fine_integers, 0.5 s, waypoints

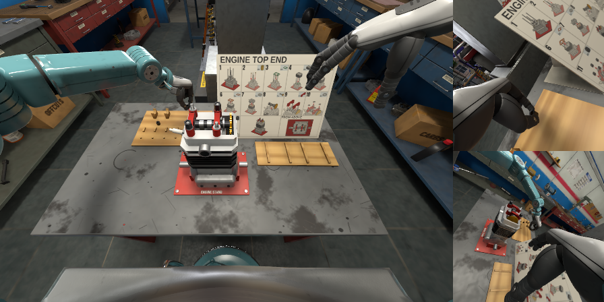R 432 -216 329, 0 0 -100, 50 87 0, 96, tips 16 -12 123, 21 105 124, 4 106 126. L 679 156 106, 1 0 -100, -90 44 -1, 3, tips 15 -33 124, 17 -57 125, 6 -44 64. Base. Head 0 55. Camera 181 0 495, 57 0 -82, 0 -100 0
43171,-21633,32929,-8150,-30325,3,9600,1564,-1236,12299,2126,10538,12394,368,10643,12553,67925,15561,10594,-16558,26642,-83,274,1542,-3277,12368,1681,-5684,12529,641,-4417,6353,0,0,0,14,9589

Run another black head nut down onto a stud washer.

43147,-21631,32918,-8155,-30330,17,9560,1563,-1255,12350,2137,10621,12440,372,10653,12553,54984,10879,23163,-11750,29155,42,0,1742,-4277,12168,1796,-4777,12218,641,-4516,6253,-3,-2,0,-7,9600
